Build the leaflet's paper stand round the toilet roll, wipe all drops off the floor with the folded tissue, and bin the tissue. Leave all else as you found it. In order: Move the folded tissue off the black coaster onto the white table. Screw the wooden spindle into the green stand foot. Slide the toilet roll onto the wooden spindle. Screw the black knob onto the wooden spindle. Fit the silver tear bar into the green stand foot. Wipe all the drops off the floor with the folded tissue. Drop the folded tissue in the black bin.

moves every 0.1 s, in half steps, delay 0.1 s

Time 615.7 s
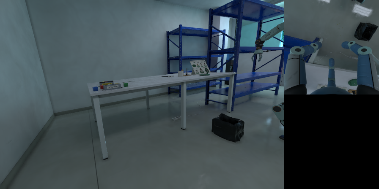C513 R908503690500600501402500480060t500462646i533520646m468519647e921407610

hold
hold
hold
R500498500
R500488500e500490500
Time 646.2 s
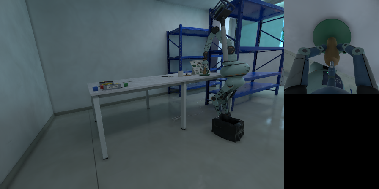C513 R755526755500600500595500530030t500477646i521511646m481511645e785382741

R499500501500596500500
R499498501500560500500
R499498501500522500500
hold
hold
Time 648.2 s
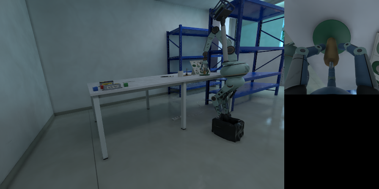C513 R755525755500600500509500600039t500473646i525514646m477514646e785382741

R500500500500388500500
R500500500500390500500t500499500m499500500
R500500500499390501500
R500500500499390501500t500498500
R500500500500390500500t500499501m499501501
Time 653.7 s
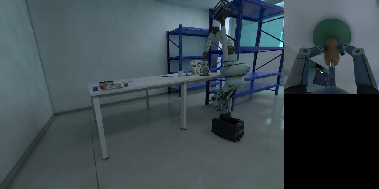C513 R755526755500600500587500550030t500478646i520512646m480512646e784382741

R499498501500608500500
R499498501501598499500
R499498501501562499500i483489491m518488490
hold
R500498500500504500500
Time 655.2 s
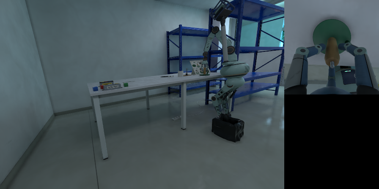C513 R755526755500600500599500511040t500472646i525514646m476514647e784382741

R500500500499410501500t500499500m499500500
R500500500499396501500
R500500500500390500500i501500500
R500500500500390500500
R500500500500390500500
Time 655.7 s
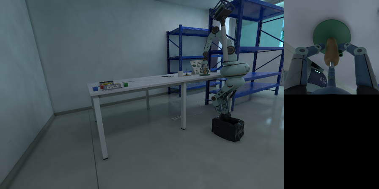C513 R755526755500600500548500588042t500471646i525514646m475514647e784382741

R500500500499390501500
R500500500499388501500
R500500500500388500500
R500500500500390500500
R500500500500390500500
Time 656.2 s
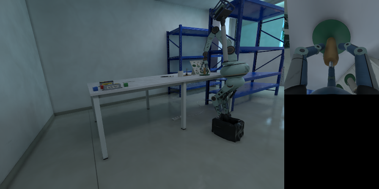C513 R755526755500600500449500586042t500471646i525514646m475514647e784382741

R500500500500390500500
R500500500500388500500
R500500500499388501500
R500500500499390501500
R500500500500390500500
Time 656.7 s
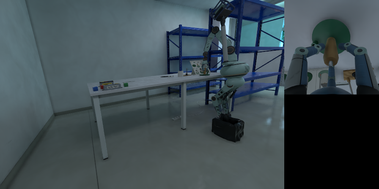C513 R755526755499600500400499501042t500471646i525514646m475514647e785382741

R500500500500388500500
R500500500500390500500
R500500500500392500500
R500500500500390500500
R500500500500388500500
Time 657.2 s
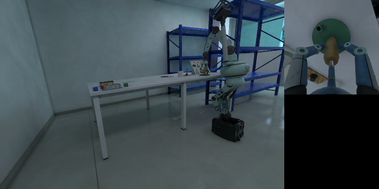C513 R755526755500600500448500414042t500471646i525514646m475514647e784382741

R500500500500388500500
R500500500499390501500
R500500500499388501500
R500500500501390501500
R500500500501392501500
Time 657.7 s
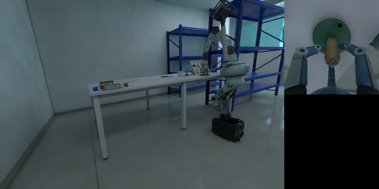C513 R755526755500600500548500412042t500471646i525514646m475514647e784382741

R500500500500400500500
R500500500500436500500
R500500500500478500500
hold
hold
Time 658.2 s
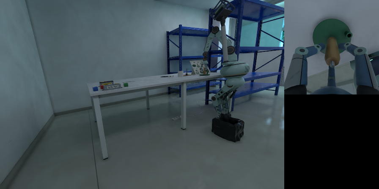C513 R755526755500600500584500445042t500471646i525514646m475514647e784382741

R500500500500502500500t500505500i496498500m505497500
R500500500500506500500
R501500499500510500500t500505500m505497500
R501500499500512500500t500505500i500501500m505497500
R500500500500518500500t500501500i499500500m502499499
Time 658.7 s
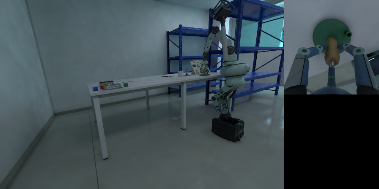C513 R755526755500600500580500440033t500476647i523513647m479512647e784382741

R500500500500530500500t500506497i492496497m508495496
R501500501500550500500t500510495i485492494m513492493
R501500501500572500500t500511495m513492493
R500500500500592500500
R501500499500604500500i486492494m514492493
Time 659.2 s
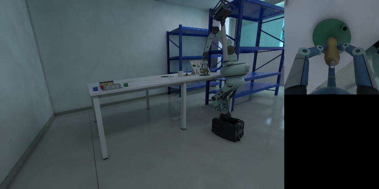C513 R755526755500600500537500407031t500477646i522512646m481511646e784382741

R501500499500610500500t500512495i484491493m516491492
R501500499499610499500t500514494i482490491m517490491
R501498499499610499500t500515493m518490490
R501498499500610500500
R500500497500612500500
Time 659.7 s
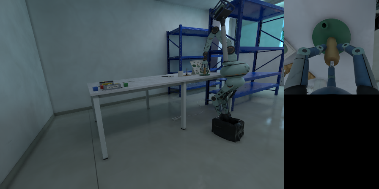C513 R755526755499600500439500421030t500477646i521511646m481511646e784382741

R500500497499612499500
R500498497499612499500
R500498497500610500500
R500500497500610500500
R500498497500612500500
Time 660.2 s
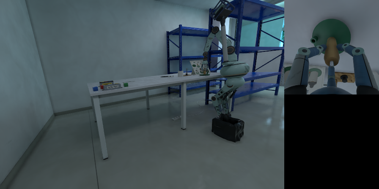C513 R755526755499600500401499512030t500477646i521512646m480510646e784382741

R497498497499612499500
R497500497499610499500
R497498497500610500500
R497498497500610500500
R499500499500612500500
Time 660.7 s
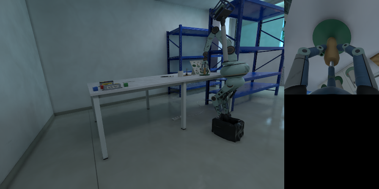C513 R756526755500600500460500592030t500477646i520512646m480511646e784382741

R497498500500612500500
R497498500500612500500
R497498500500610500500
R497498500500610500500
R497498500500612500500
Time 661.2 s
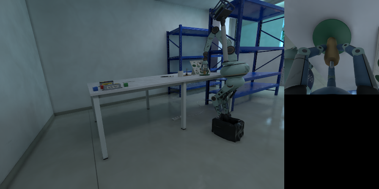C513 R756526755499600500558500581030t500477646i521512646m480511646e784382741

R497498500500612500500
R497498500499610499500
R497498500499610499500
R499500501501598499500t500514494i483489491m518489490
R500498500501562499500
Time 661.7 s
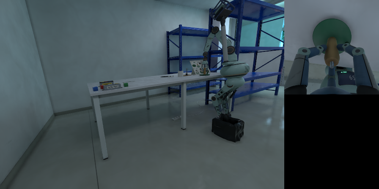C513 R755526755500600500600500494030t500477646i521512646m480511646e784382741

hold
hold
hold
hold
hold
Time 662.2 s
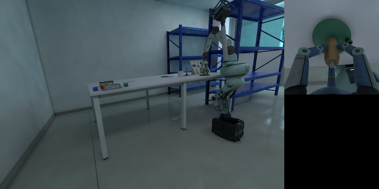C513 R755526755500600500599500485030t500477646i521511646m481511646e784382741

hold
hold
R499496501t500507497i491494496m509494496
R499496501500496500500t500501500i499500500m501500500
R499498501501490501500t500498500i502501500m498501500
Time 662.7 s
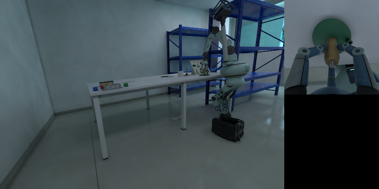C513 R755526755500600500599500486032t500477646i522512646m480512647e784382741

R500498500501486501500t500496500i503501500m497502500
R500498500500480500500
R500500500500472500500t500498500
R500500500500452500500t500499500m498501500
R500500500500428500500t500499500i501501500
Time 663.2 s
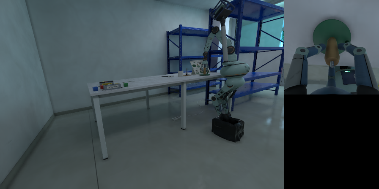C513 R755526755500600500599500512039t500473646i524513646m477513647e784382741

R500500500499408501500
R500500500499396501500t500499500
R500500500500390500500
R500500500500390500500
R500502500500390500500
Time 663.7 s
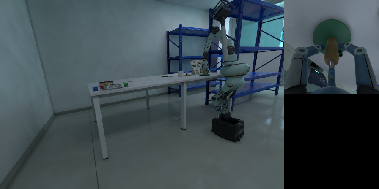C513 R755526755500600500548500588041t500472646i525514646m475514647e785382741

R500500500500390500500
R500500500500388500500
R500500500499388501500
R500500500499388501500
R500500500500390500500
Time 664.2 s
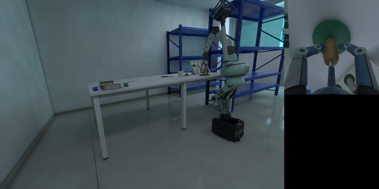C513 R755526755499600500448500586041t500472646i525514646m475514647e785382741

R500500500501390501500
R500500500500390500500
R500500500500390500500
R499500499500390500500
R500500500500390500500
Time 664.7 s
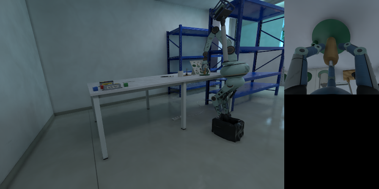C513 R755526755500600500400500500041t500472646i525514646m475514647e784382741

R500500500500388500500
R500500500500390500500
R500500500500390500500
R500500500500390500500
R500500500500390500500
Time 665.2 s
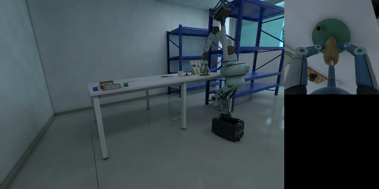C513 R755526755500600500450500413041t500472646i525514646m475514647e784382741

R500500500500402503500
R500500500499418501500
R500500500500450500500
hold
hold
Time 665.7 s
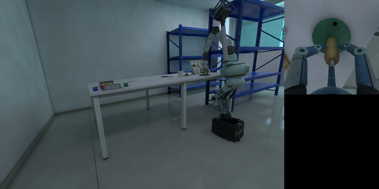C513 R755526755500600500508500400041t500472646i525514646m475514647e784382741

hold
hold
hold
hold
R501502501
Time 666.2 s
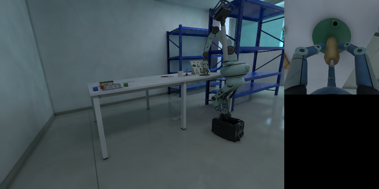C513 R755526755500600500507500400041t500472646i525514646m475514647e784382741

hold
R500500500
hold
Rt500504500i496498500m505498500
R500500500500502500500
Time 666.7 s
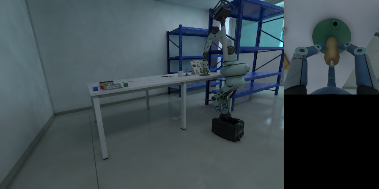C513 R755526755500600500507500400040t500472646i525514646m476514647e784382741

R500500500500504500500m505497500
R500500500500508500500t500504501i500501500m505497500
R500500500500514500500t500499500m502498500
R500500500501520499500t500509497i487493495m512493494
R501500499501528499500t500518491i476486487m523486486
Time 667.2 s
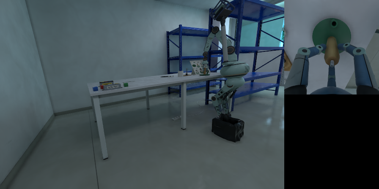C513 R755526755500600500497500400032t500475646i522513646m481512647e784382741

R500500500500550500500t500518491m523486485
R500500500500572500500
R501500499500590500500t500518492i478488488
R501500499500604500500t500519491i476487486m523486485
R501500499500610500500t500522489i473485484m526485482
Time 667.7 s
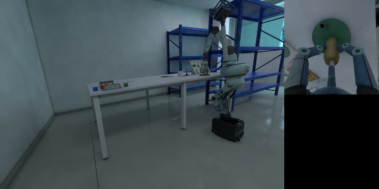C513 R755526755500600500433500426030t500476646i521512646m482510646e784382741

R500500497500612500500t500524487i471484481m529483479
R500498497500610500500t500525487i470483481m530483479
R500498497499610499500
R500500497500612500500i471483481
R500500497500612500500
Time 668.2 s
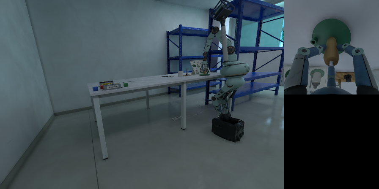C513 R755526755500600500402500520029t500477646i520512645m481510646e784382741

R499498496500612500500
R499498496500612500500
R499500496500612500500
R497500497500606500500
R497498497500588500500
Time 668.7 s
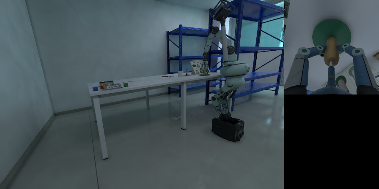C513 R756526755500600500467500594029t500477646i519512645m481510646e784382741

R496498496500564500500
R494498497500554500500
R496498498500554500500i473481481
R496498498500554500500
R496498498500552500500
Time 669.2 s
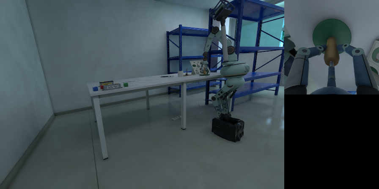C513 R756526755500600500522500598029t500478645i520512645m482511646e784382741

R496498498501552501500
R494498500501554501500
R494498500500554500500i470483480m529480478
R493498501500552500500
R493498501500540500500i467485480m526478479
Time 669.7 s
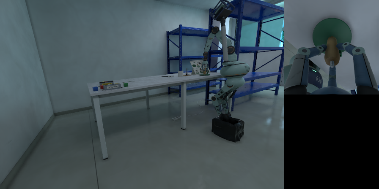C513 R756526755500600500565500576029t500478645i523509645m485514646e784382741

R494498500500526500500
R496498501501520501500i466488481m524474479
R496498501501518501500i465490481m523472479
R496498501500518500500
R496498501500518500500i465491480m523471478
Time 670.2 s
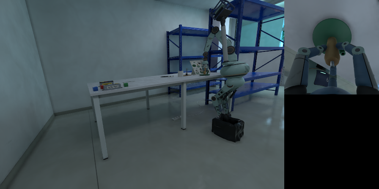C513 R756526755500600500578500562029t500478645i523507645m486516646e784382741

R500500500500498500500i464492481m523470478
hold
Ri464494481m522469477
hold
Ri464494481m522468477
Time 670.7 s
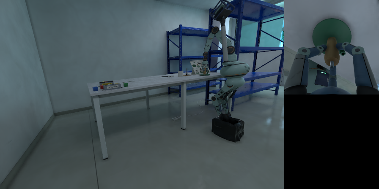C513 R756526755500600500577500563029t500478645i523508645m485515646e784382741

Rt500520490i469495485m523474480
Rt500509496i487496495m510490494
Rt500499500i501500500m499500500
Rt500497500i502501500m498501500
Rt500497500i502502500m497501500
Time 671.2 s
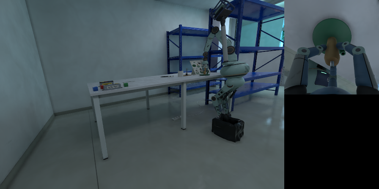C513 R756526755500600500578500563034t500476645i525509646m484517646e784382741

hold
hold
hold
Rm497501500
Rt500499500i499502500m495499500
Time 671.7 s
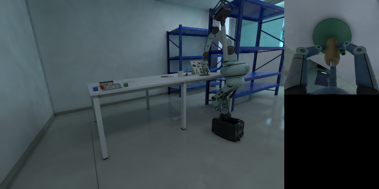C513 R756526755500600500578500563037t500474645i526510646m481518646e784382741

R500498500t500498501i499503501m495498501
R500482500t500498501i499503501m496498501
R500460500i500503501
R496434501m498499500
R487416504t500499500i500501500
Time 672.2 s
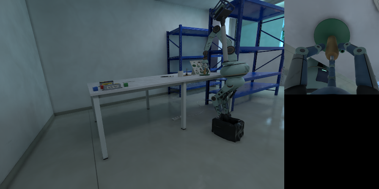C513 R755518755500600500578500563041t500472646i525514647m476515647e791378736

R457416510502486496500
R423426518503466492500
R396446524503454489500
R383466525503450489500
R376484521502446487500
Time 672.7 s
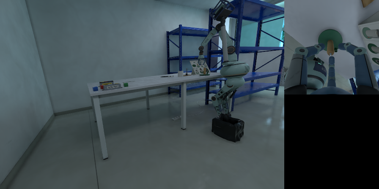C513 R735500759507600504555493583042t500471646i525514647m475515647e788377733

R375494517502444487500
R375500511503444489500
R373502505502446490500
R373502500500450489500
R374502495503452489500
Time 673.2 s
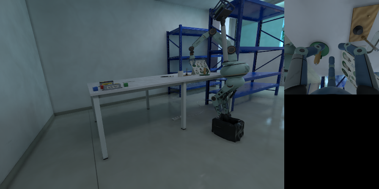C513 R701499761515598511507488599042t500471646i525514647m475515647e763393735

R381502491504460490500
R391502487503468492500
R407500489502476493500
R424500490503482494500
R444502493503486497500
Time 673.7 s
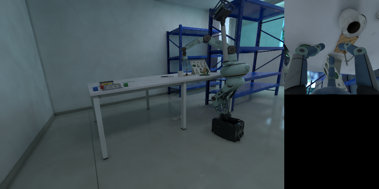C513 R674499758520596518478487597042t500471646i525514647m475515647e744414731

R461502493501490499500
R479500498
hold
hold
hold
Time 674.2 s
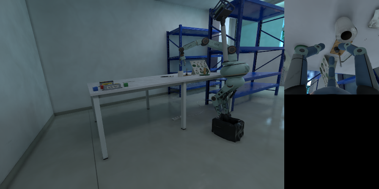C513 R669500757520596519474486596042t500471646i525514647m475515647e740421730

hold
B503504502
B509510505
B513514507
B512513506
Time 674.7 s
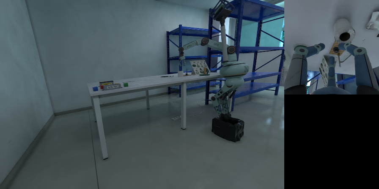C513 R664499757520596520473486595042t500471646i525514647m475515647e735420730

hold
hold
hold
hold
hold
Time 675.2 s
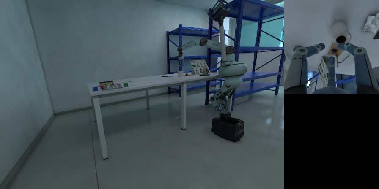C513 R662499757520596520472486595042t500471646i525514647m475515647e733421730

hold
hold
R493512507
R483526514
R475538521500498500500
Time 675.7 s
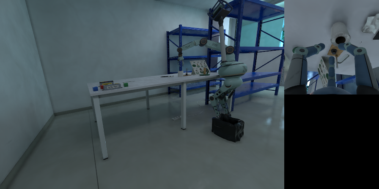C513 R660502758520596520472486595042t500471646i525514647m475515647e731425731

R473542523
R474540522
R476534518
R481524512
R488516508
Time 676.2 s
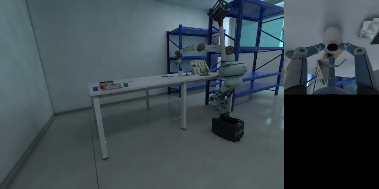C513 R654512763520596520472486595042t500471646i525514647m475515647e726443732

R496508504
R499504501
hold
hold
hold
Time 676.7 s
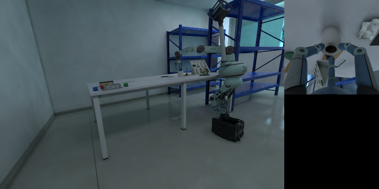C513 R653513764520596520472486595042t500471646i525514647m475515647e725446732

R501520499501498499500
R501542499
R500552500
R501550501
R504536504
